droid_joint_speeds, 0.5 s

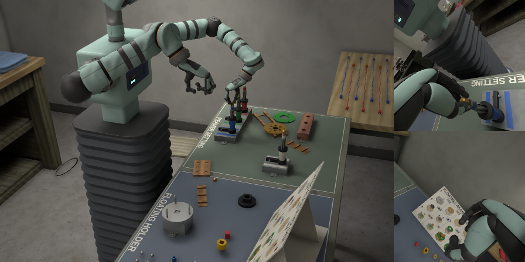R joints 83 89 -49 106 120 -100 70, 457 -332 1392, 0 0 -100, 100 0 0, 14, tips 14 21 91, 14 58 92, 5 36 62. L joints 69 69 -83 92 157 -96 -81, 381 274 1081, 0 0 -100, 73 68 0, 6, tips 12 -30 104, 20 -47 106, 4 -50 105. Torso joints 426. Base. Camera 888 -1475 1952, -32 81 -49, 94 35 -3

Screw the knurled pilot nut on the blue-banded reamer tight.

[0.00, 0.00, 0.00, 0.01, 0.00, 0.00, 0.01, 0.82, 0.000, 0.000, 0.000, 0.000, 0.000, 0.000, 0.000, 0.000, 0.000, -0.13, 0.23, 0.07, 0.21, -0.16, 0.61, 0.33, 1.00, 0.000, 0.017, 0.006, 0.001, -0.008, 0.003, 0.000, -0.009, 0.004, 0.000, 0.000, 0.000, 0.000]
